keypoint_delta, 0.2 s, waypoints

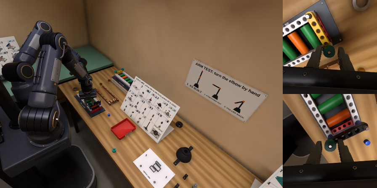R -303 823 799, 0 100 0, 95 0 31, 35. L -393 847 1020, 0 100 0, -16 0 99, 35. Base. Camera 930, 6 65 75, 100 -10 0

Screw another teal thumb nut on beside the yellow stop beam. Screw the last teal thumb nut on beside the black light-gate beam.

R505472495495501496506501501 L500473500494500498506500501 B500501499
